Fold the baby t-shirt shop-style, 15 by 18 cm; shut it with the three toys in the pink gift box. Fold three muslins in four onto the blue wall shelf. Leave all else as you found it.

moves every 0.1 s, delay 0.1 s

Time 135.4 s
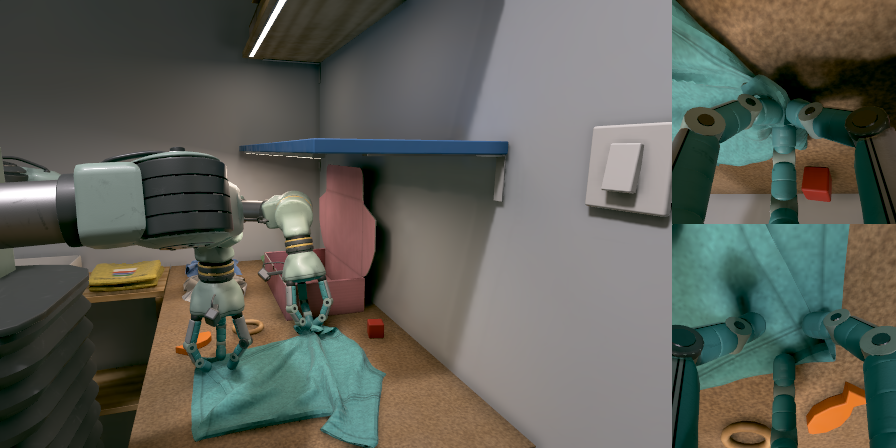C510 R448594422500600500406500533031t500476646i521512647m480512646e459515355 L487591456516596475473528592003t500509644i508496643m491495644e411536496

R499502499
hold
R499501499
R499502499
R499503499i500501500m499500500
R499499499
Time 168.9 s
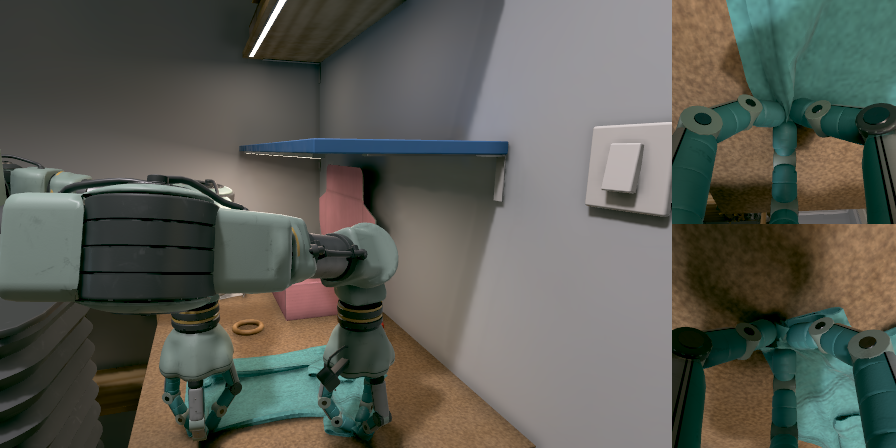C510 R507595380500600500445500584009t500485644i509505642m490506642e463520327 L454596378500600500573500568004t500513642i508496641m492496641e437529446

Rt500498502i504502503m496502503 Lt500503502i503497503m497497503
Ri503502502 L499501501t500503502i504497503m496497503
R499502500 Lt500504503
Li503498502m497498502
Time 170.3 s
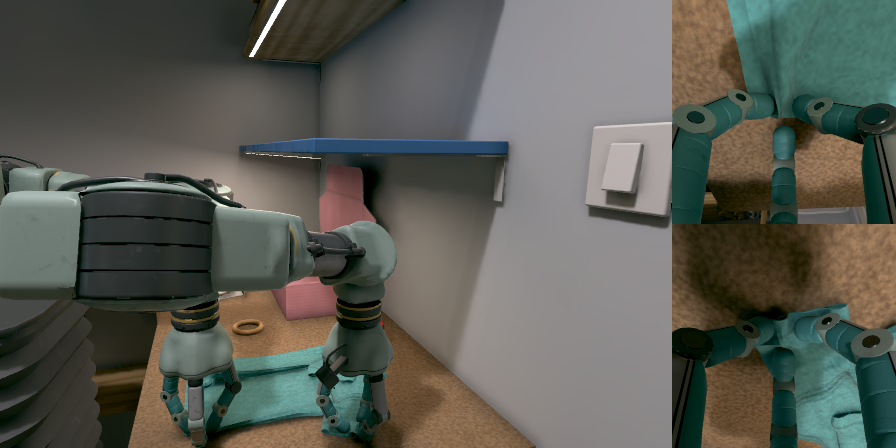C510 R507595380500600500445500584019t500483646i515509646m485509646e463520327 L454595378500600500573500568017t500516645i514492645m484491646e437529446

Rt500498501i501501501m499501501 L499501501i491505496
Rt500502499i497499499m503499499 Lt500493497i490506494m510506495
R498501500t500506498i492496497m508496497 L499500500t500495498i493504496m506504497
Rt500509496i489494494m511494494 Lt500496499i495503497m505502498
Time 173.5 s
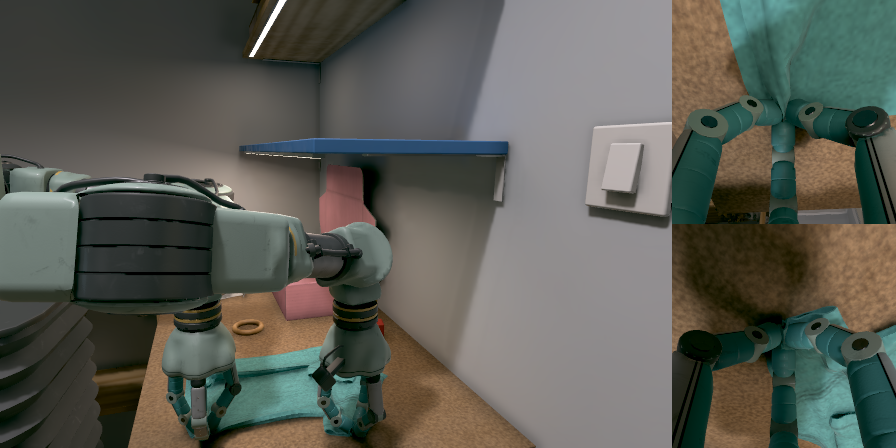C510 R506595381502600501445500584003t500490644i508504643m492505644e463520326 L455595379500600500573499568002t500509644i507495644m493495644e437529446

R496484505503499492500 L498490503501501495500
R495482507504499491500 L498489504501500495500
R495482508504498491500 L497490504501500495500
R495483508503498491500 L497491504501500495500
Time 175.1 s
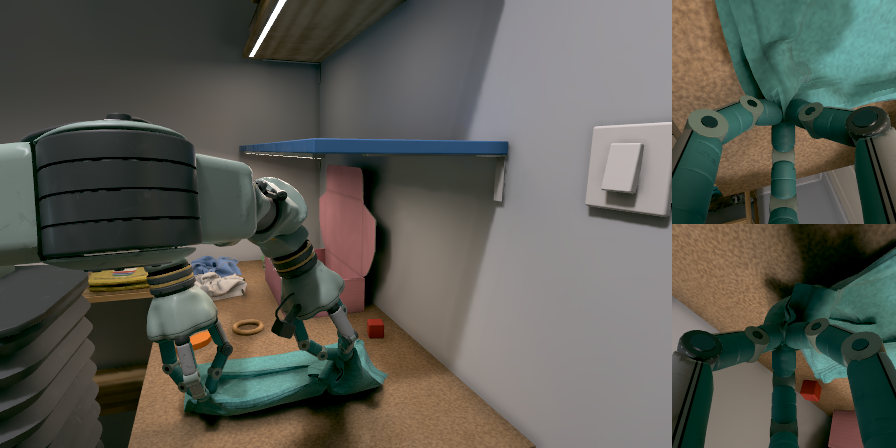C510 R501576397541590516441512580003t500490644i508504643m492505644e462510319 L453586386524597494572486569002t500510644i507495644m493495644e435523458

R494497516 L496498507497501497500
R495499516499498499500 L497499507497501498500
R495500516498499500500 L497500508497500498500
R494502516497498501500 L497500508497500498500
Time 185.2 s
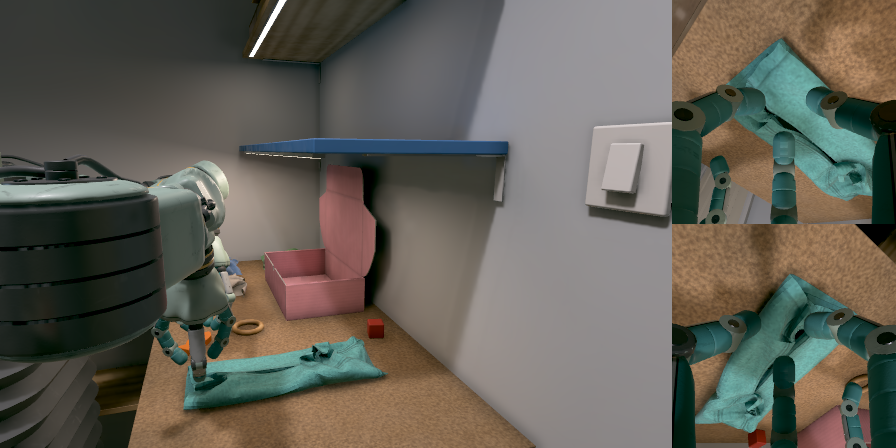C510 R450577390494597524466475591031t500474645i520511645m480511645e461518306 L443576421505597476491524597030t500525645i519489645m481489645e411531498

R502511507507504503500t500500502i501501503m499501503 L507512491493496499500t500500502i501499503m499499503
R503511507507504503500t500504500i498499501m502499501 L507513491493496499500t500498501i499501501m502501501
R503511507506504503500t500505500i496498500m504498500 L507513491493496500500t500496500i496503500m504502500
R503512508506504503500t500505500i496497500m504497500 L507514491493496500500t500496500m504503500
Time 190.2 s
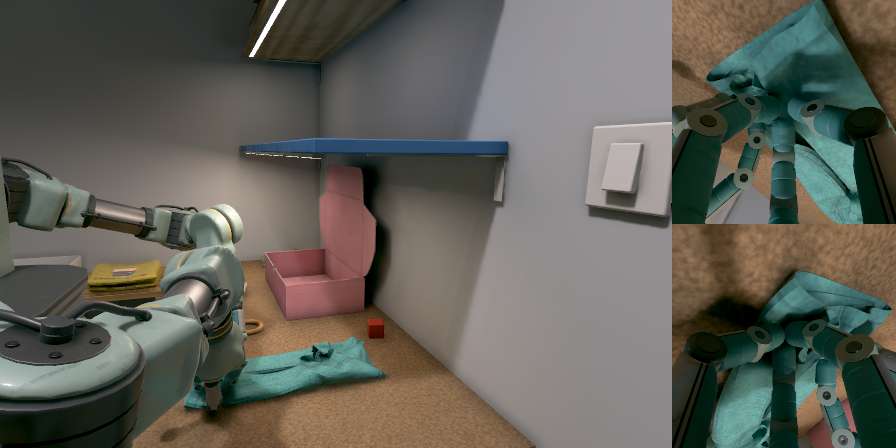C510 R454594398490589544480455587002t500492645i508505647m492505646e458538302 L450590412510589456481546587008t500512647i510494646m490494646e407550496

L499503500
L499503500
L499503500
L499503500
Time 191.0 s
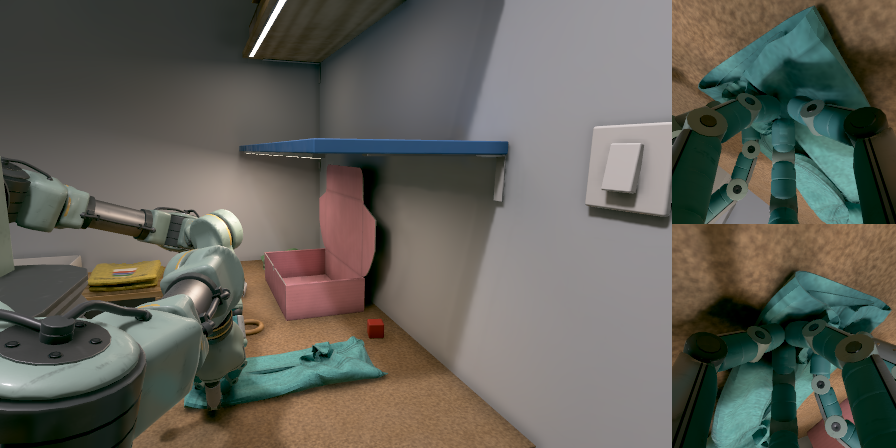C510 R454594398490589544480455587002t500492645i508505647m492505646e458538302 L450593412510589456481546587007t500512646i510494646m490494646e406551496

L500504499
L499498499
hold
Lt500504502
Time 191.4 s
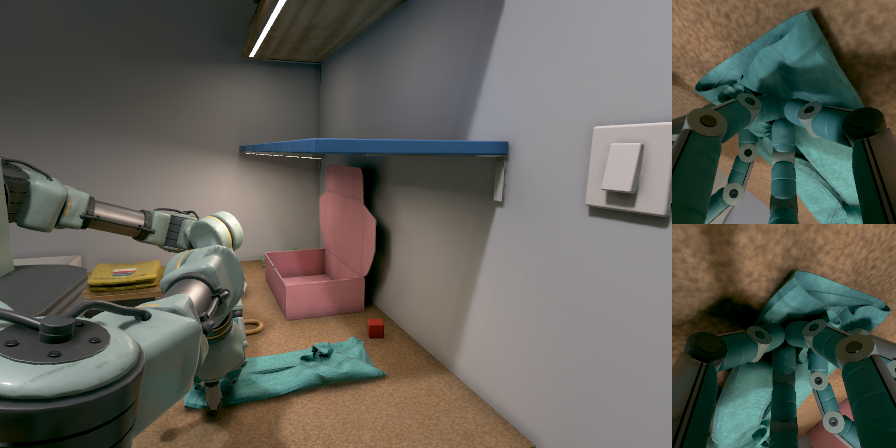C510 R454594398490589544480455587002t500492645i508505647m492505646e458538302 L450594412510589456481545587006t500510645i510494646m490494646e406552496

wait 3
L500500500
Lt500503501
L499500502
L498500504
L498500506t500503502
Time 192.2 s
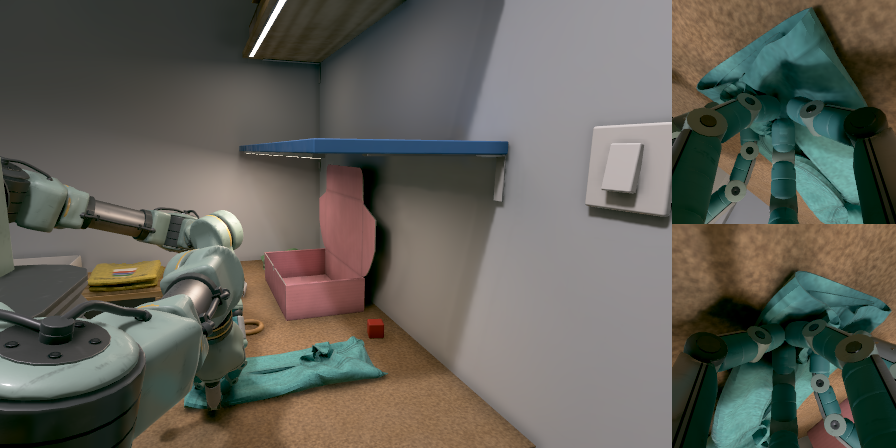C510 R454594398490589544480455587002t500492645i508505647m492505646e458538302 L450593412510589456481546587007t500511646i510494646m490494646e406551496

L498500507t500504502
L497499507
L497499507
L497500507t500505502
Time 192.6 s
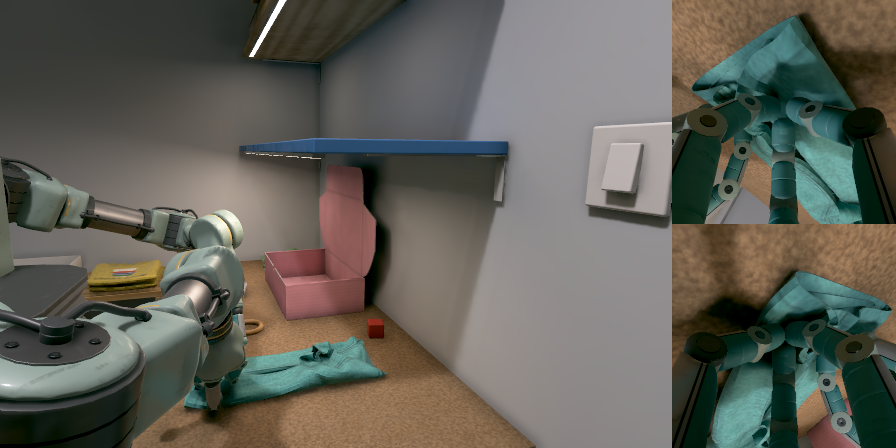C510 R454594398490589544480455587002t500492645i508505647m492505646e458538302 L450593415510589455481546587007t500511646i510494646m490494646e404551498

L498500507
L498500507
L498499507t500506502
L497499507t500506503
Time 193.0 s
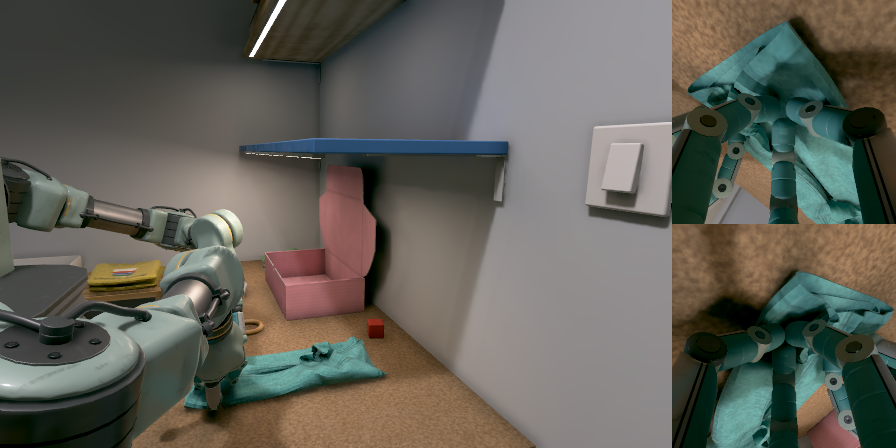C510 R454594398490589544480455587002t500492645i508505647m492505646e458538302 L449593417510589455481546587006t500511646i510494646m490494646e402551499

L498500505t500506503
L498500504
hold
hold
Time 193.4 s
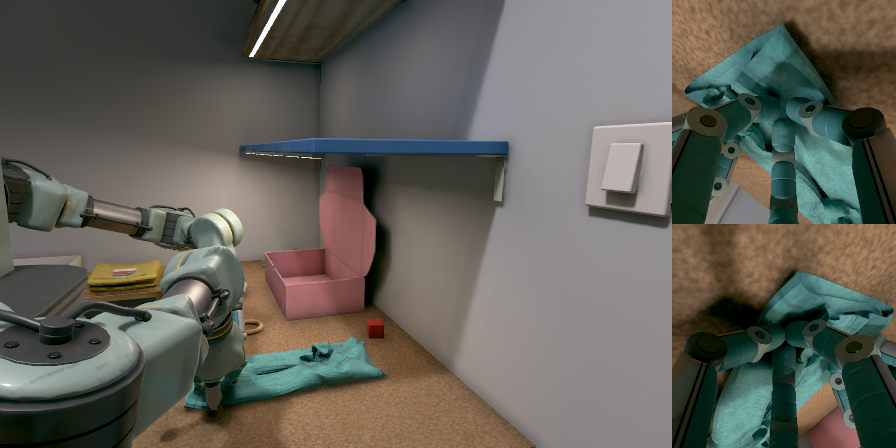C510 R454594398490589544480455587002t500492645i508505647m492505646e458538302 L449593419510589455481546587007t500511646i510494646m490494646e401551501

Lt500507502
hold
Lt500507502
R498497500 L499497500t500507503
R498492500 L499492500
R499485500 L499485500
R499478500 L499479500
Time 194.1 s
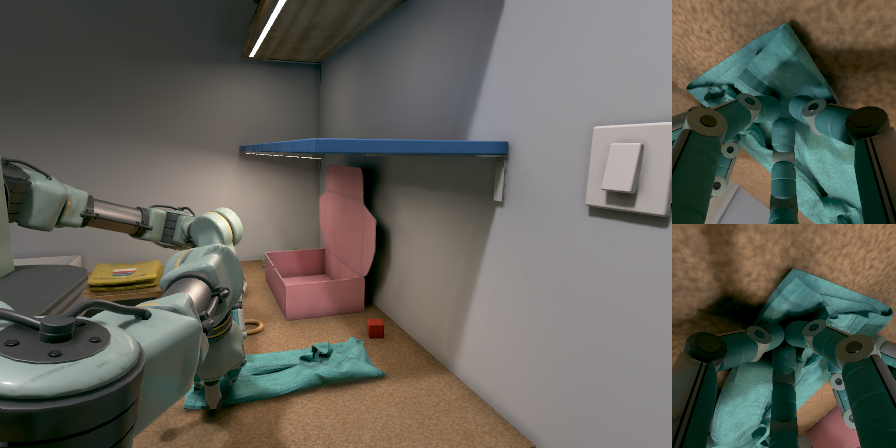C510 R453593398489589544480455587003t500491646i508505647m492505646e458538302 L449593419510589455481546587009t500514647i510494646m490494646e401550501

R501475500t500498501i503501500m498501501 L501477501t500498499
R505477501500501499500 L504479502501500499500t500495498
R511481502500501497500 L510482504501499497500t500495498
R517483503500501495500t500499500m499501500 L517484506502498496500
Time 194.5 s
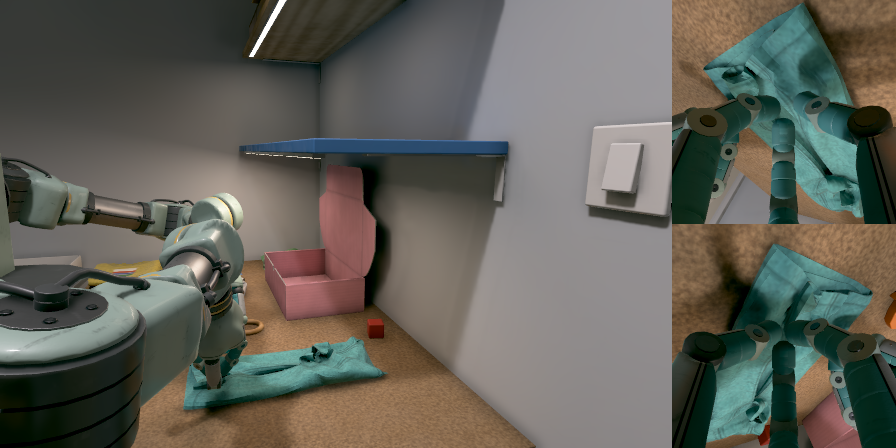C510 R455585398490589544480455587006t500489647i510505647m490505647e459532302 L450584420510589456481545587009t500515648i510494646m490494646e403545501

R524486503500501494500 L523486510503498494500t500498499
R530488503500502493500 L528488512504498493500
R529492503500502493500 L527492511504498494500
R524494503500502493500 L522495509503498495500
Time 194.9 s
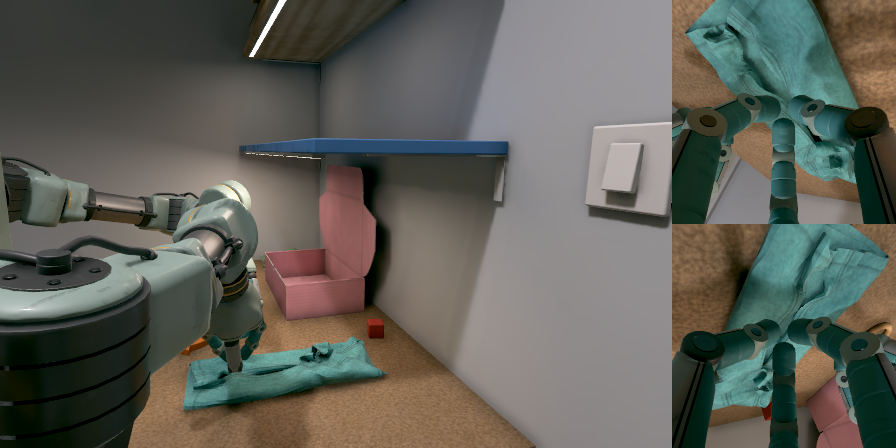C510 R463580400497590544478456587008t500488647i511506647m490506647e460529303 L458580423517590459482544588008t500512646i510494646m490494646e405542501

R514497502 L513497505502499496500
R506498501 L505498503
hold
hold
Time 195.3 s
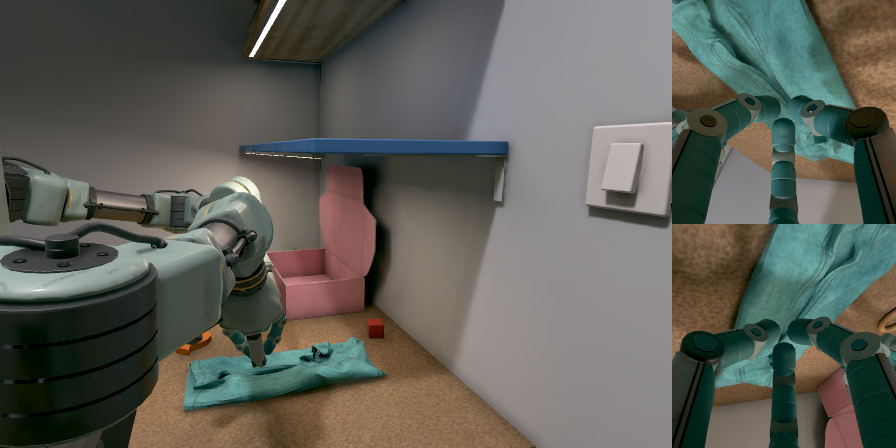C510 R470579400503590544477458588008t500488647i511506647m490506647e460527305 L465579426522590462483542589007t500512646i510494646m490494646e406540500

hold
R502499501 L502499500
R506499503501500499500 L507499501
R513499507 L514499502500499499500
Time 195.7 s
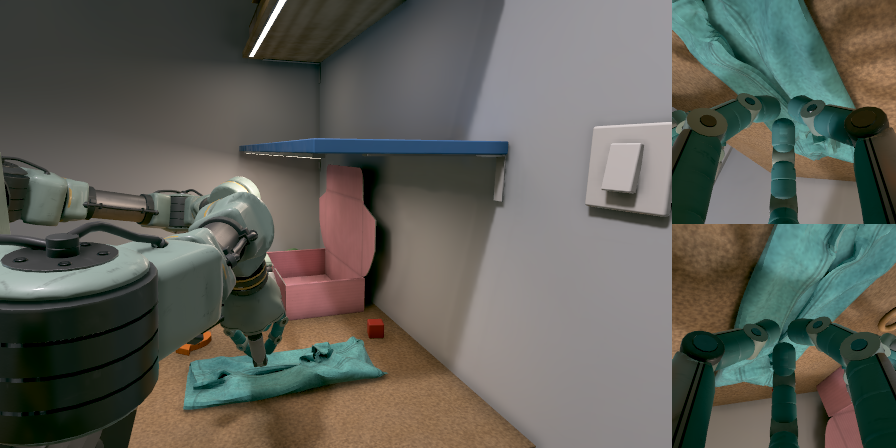C510 R471579401504590544477458588008t500488647i511506647m490506647e460527305 L466579426523590462483542589007t500512646i510494646m490494646e406540500

R520500510501500498500 L520500503500499498500
R525501513 L525501504
R526501514501501498500e504498519 L528501504500500498500
R526501514e503500518 L529502505
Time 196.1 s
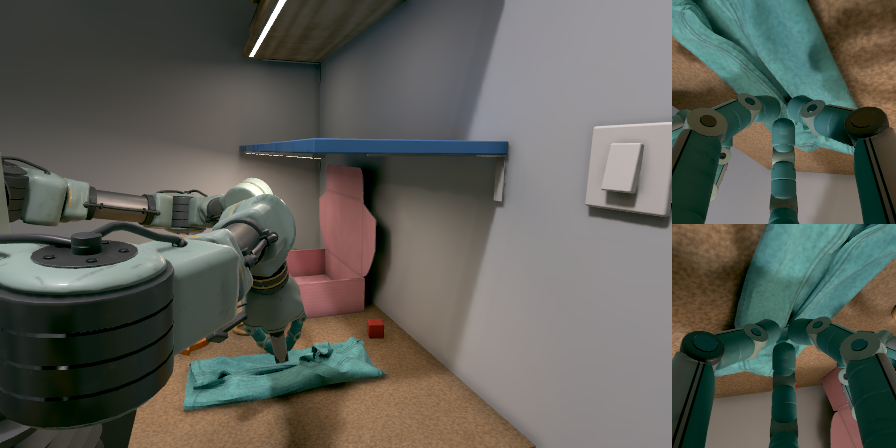C510 R480580406505589545476457587008t500488647i511506647m490506647e461528310 L475580428524589462483542589007t500512646i510494646m490494646e410540497

R526501513e503502520 L528503505500500498500
R525502512501500499500e502505519 L527503505
R524504512e502504520 L527505504
R524504512 L527504504499500499500
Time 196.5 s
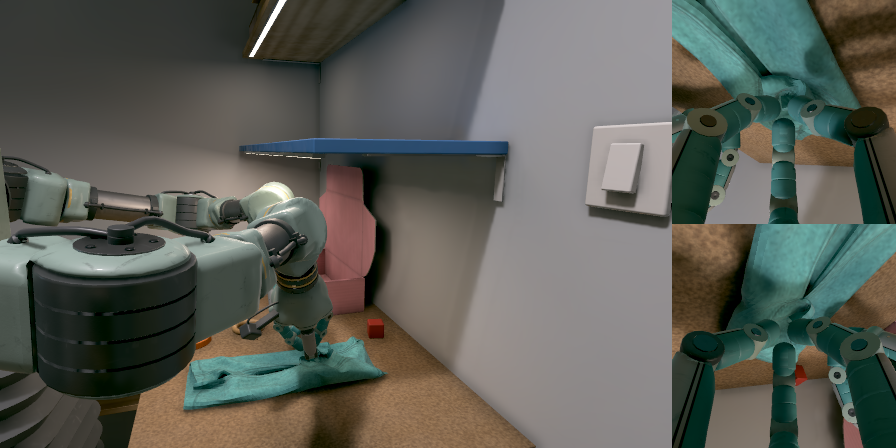C510 R491581411506589546476457587008t500488647i511506647m490506647e462528317 L486581430526589462483543589007t500512646i510494646m490494646e414540492

R523505512501500500500 L526506504
R522506511501500501500 L526508505499500501500
R521509510501500502500 L525511505499500502500
R519511509500499504500 L523513504498500503500
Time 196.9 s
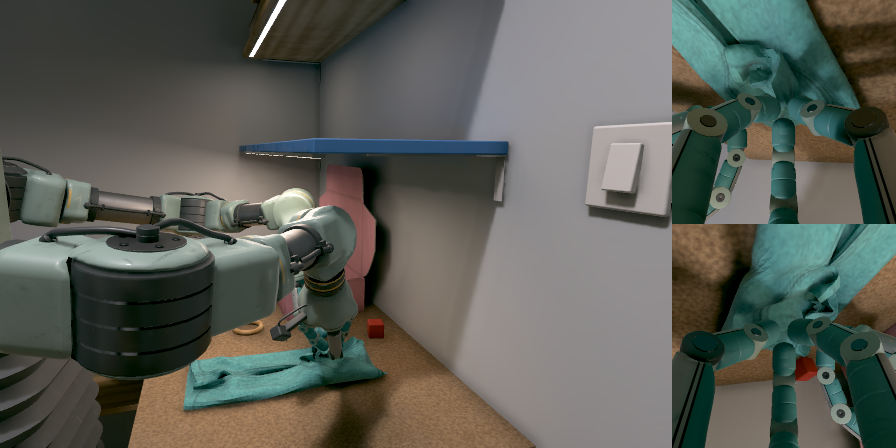C510 R499584415505588547477456587008t500488647i511506647m490506647e463529323 L495585431525589461483544588007t500512646i510494646m490494646e418540488

R517512508500499504500 L521513504498501503500
R512509506500499503500 L515510503499501503500
R507506503500500502500 L509506502
R502502501 L503501500
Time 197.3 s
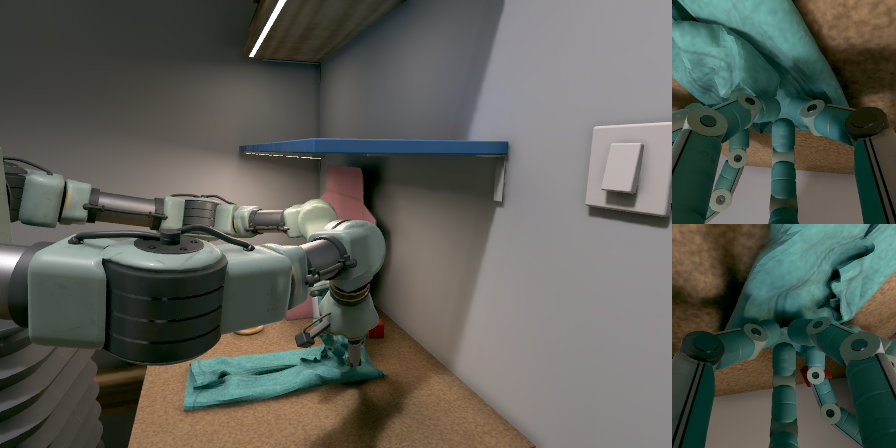C510 R505588418499588547478454586008t500488647i511506647m490506647e462532334 L503590433520589458482545587007t500512646i510494646m490494646e424540479

L500499500500500500500
hold
L499499499
hold
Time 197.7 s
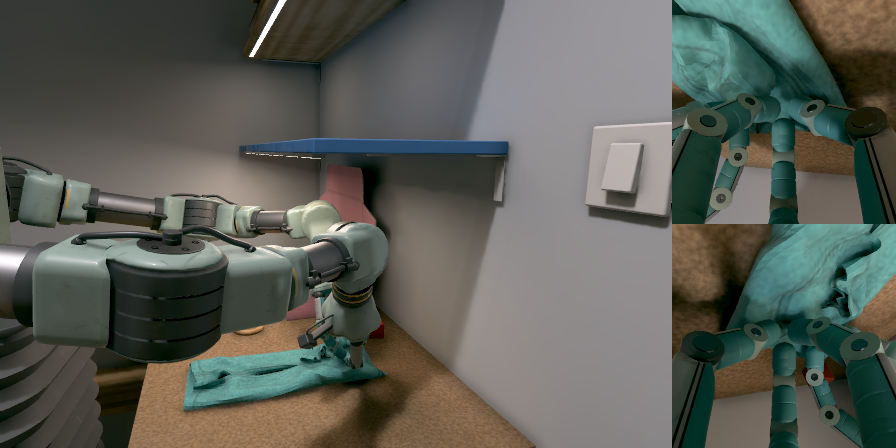C510 R505589418499588547478454586008t500488647i511506647m490506647e462532334 L504590433520589458482545587007t500512646i510494646m490494646e424540479

hold
R499500499 L498500499
R499501499 L498501499
R499502499 L499502500
R498502500 L499502500
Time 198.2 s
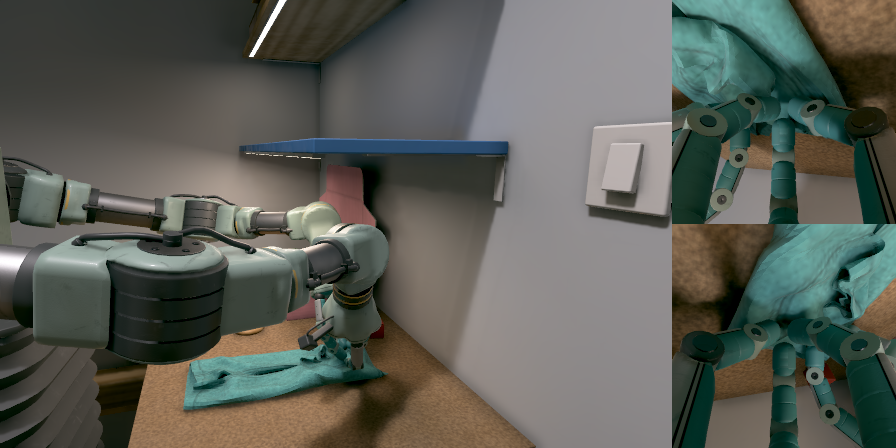C510 R505589418499588547478454586008t500488647i511506647m490506647e462532334 L503591433520589458482545587007t500512646i510494646m490494646e424540479

R498502500 L499502499
R498502499 L499502499
R499502499 L499502499
R499502499 L498502500
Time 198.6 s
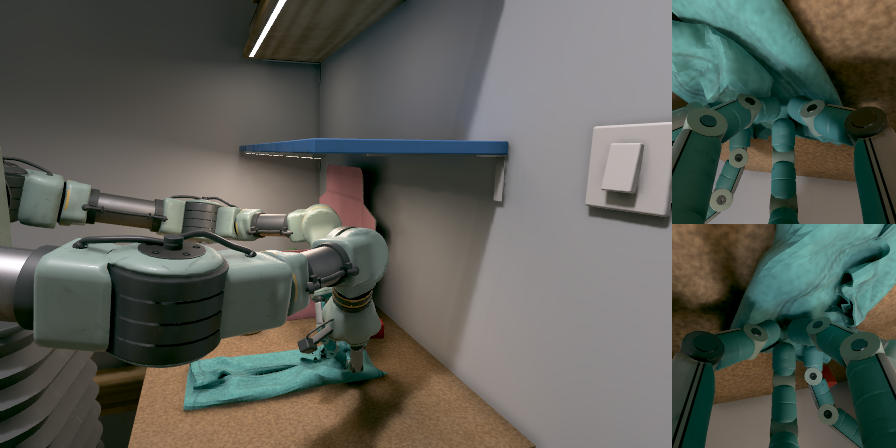C510 R505591418499588547478454586008t500488647i511506647m490506647e462533335 L504592433520589458482545587007t500512646i510494646m490494646e424541478

R498502499 L498502500
R498502499 L498501500
L499502499
R499502499 L499502499
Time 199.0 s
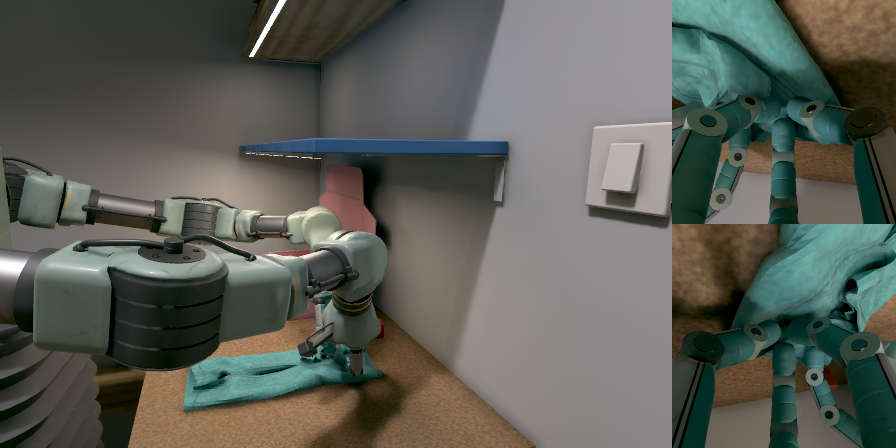C510 R505592418499588547478454586008t500488647i511506647m490506647e462534335 L504593433520589458482545587007t500511646i510494646m490494646e424542478

R499502500 L498503499t500501501
R499502500 L498503499
R499497499 L499498499
Lt500504502
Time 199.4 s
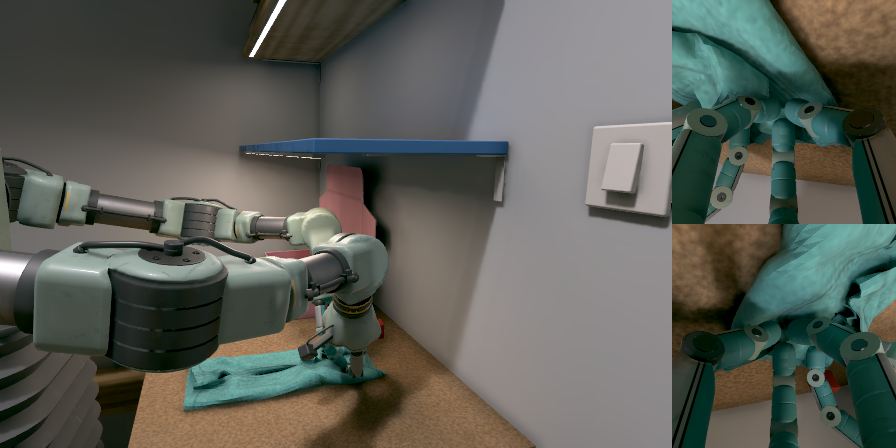C510 R505593418499588547478454586008t500489646i511506647m490506647e462535335 L504594433520589458482545587006t500509645i510494646m490494646e424542478

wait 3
Lt500503501
Lt500503501
L498500500t500503502
R499499498 L498500501t500503502
R499499497 L497500502
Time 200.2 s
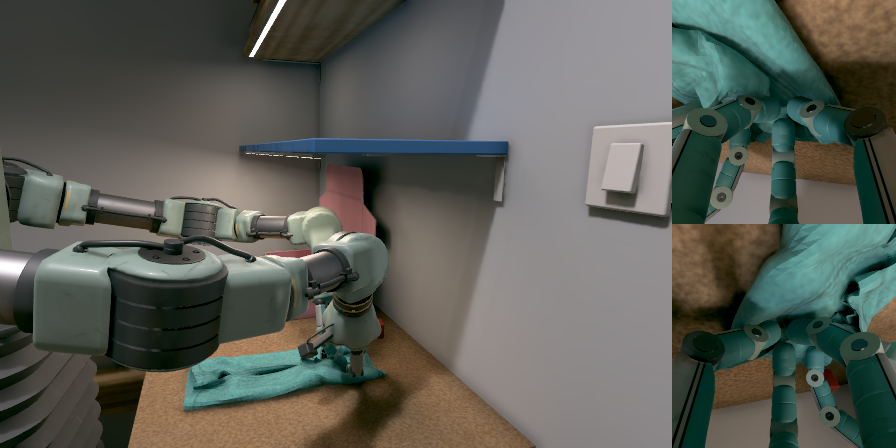C510 R505592418499588547478454586008t500488646i511506647m490506647e462534335 L504593433520589458482545587007t500512646i510494646m490494646e424542478

R499499496 L497500503t500504502
R499499496 L497500504
R499499496 L498500504t500505502
R499500496 L498500504
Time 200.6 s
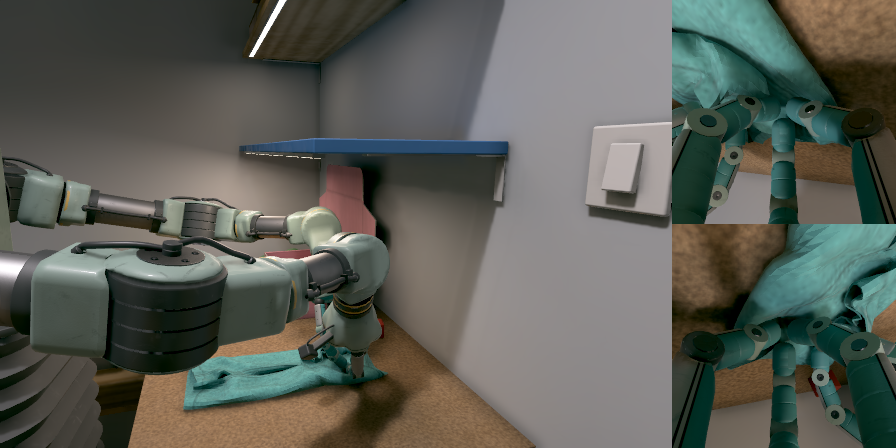C510 R506592417499588547478454586008t500488646i511506647m490506647e462534334 L503593434520589458482545587007t500511646i510494646m490494646e423542479

R500500496 L498500504
L498500504t500506502
R499499497 L497500504
R499499496 L497500504
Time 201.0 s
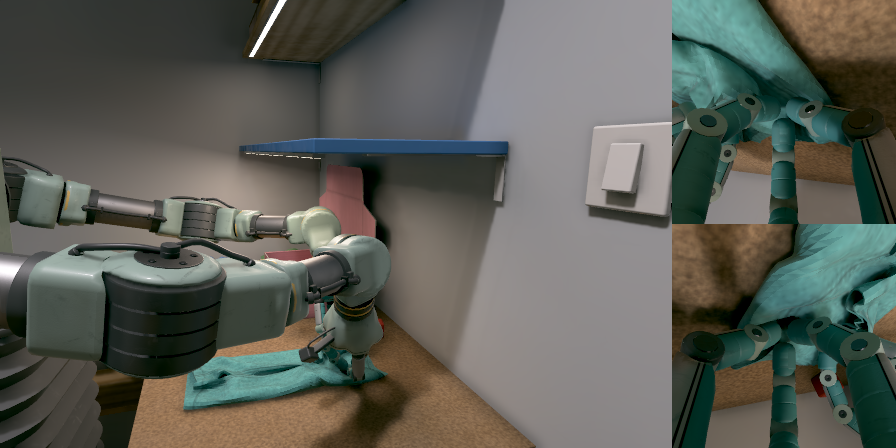C510 R506593416499588547478454586007t500489646i511506647m490506647e462535333 L503593435520589458482545587007t500511646i510494646m490494646e423542480

R499499496t500498501 L497500505t500506502
R499499496 L498500505
R499499497 L498500505
R500499496 L498500504t500506502
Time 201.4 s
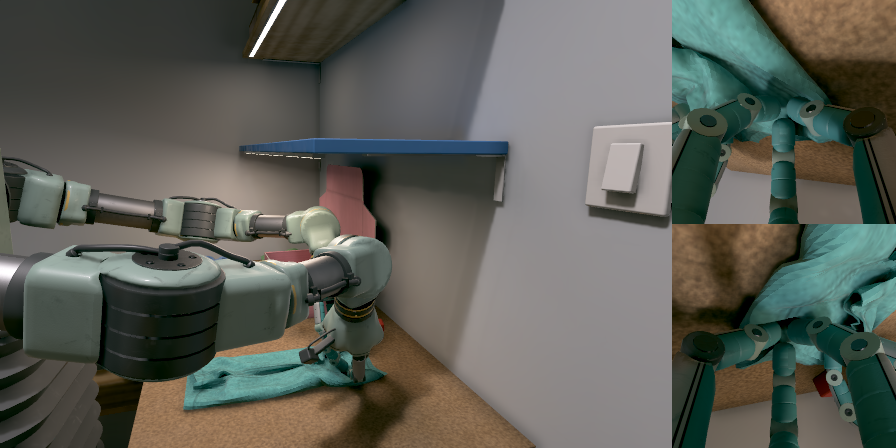C510 R506593415499588547478454586008t500489646i511506647m490506647e462535332 L503593436520589458483545587007t500511646i510494646m490494646e423542480

R500499496 L498500504
R500499496 L498500505t500507502
R499500496t500498501 L497500505t500507503
R499500497
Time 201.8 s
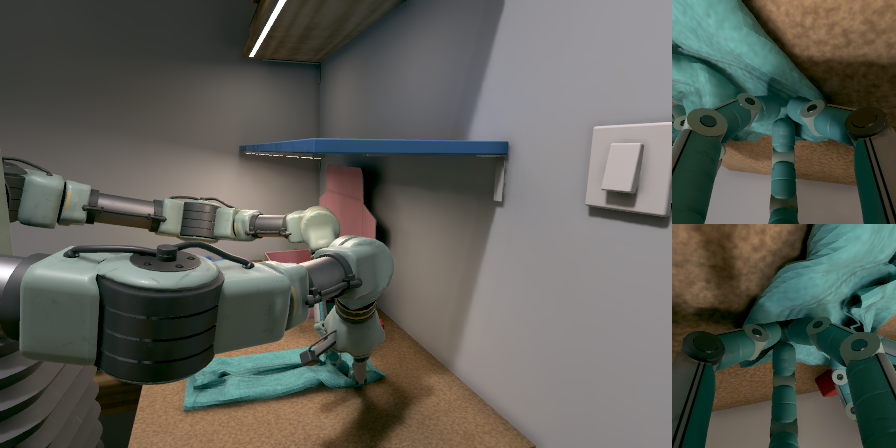C510 R506593413499588547478454586008t500489646i511506647m490506647e462535331 L503593438520589458483545587007t500512646i510494646m490494646e422542481

R499499498 L498500503
Rt500497501 Lt500506503
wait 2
Rt500497501
R499497500 L498499501
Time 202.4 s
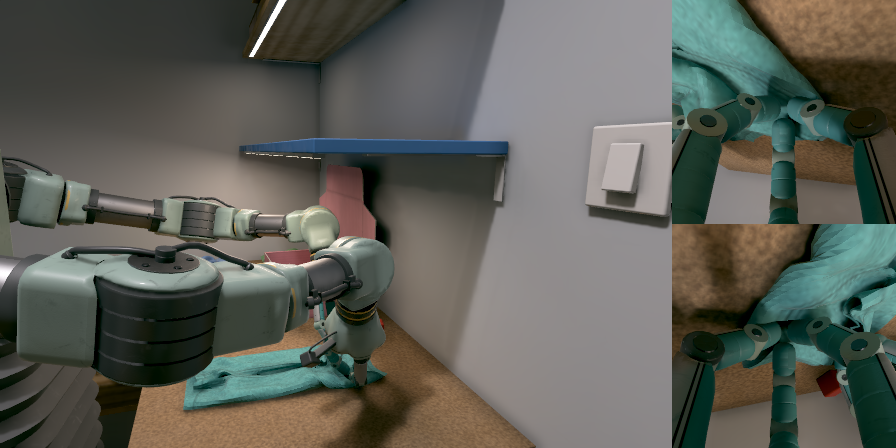C510 R507593413499588547478454586008t500488646i511506647m490506647e462535330 L502593438520589458482545587007t500512646i510494646m490494646e422542481

R499494500 L498495501
R498487499t500497501 L498488501
R496479499 L496480500
R492475498t500501500i501501500m499500500 L493475498t500503501i501500500m499500500
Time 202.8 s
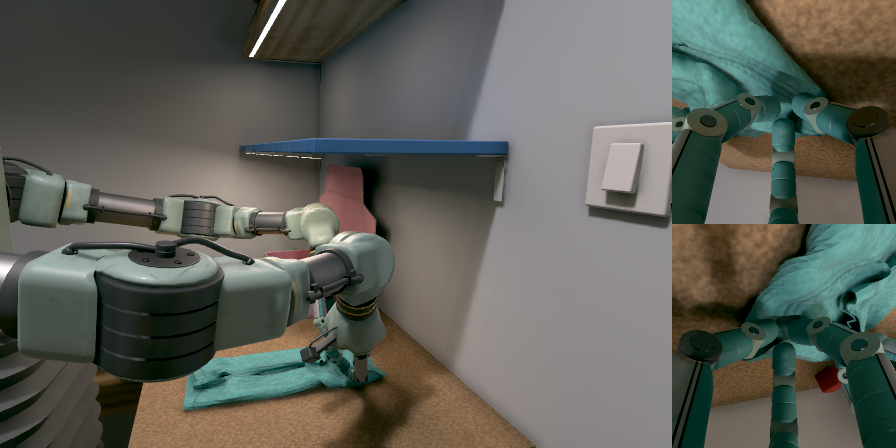C510 R507590413499589547478454586009t500486647i511506647m490506647e462534330 L502591439520589458482545587011t500517649i510494646m490494646e422541482

R488475496499499498500 L488474497501500499500t500497498
R482478492498499497500t500499499i503502500m497502500 L481477496503500498500t500498498i503498500m497498500
R476481489496499495500 L474480495506500498500t500498498
R470483487494499494500t500495500i504503500m495503500 L467483494508501497500t500503499i505497500m495497500
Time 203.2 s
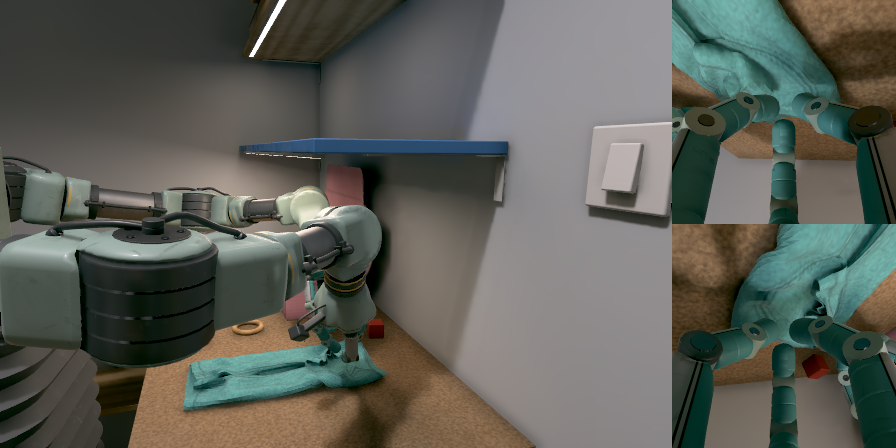C510 R502582411502589545476457587012t500486647i512507647m488507646e463528325 L497582438521589461483543589012t500516647i512493646m489493646e420537486

R466485485493499493500 L462485492509501497500
R463486483492499493500t500494500i505503500m495503500 L458486492510501497500t500506500i506497501m494497501
R462488482491498493500m496502500 L457487492511502497500i504498500
R462489482491497494500t500494500i506503500m495503500 L457488493511503498500t500506500i505497500m494497500
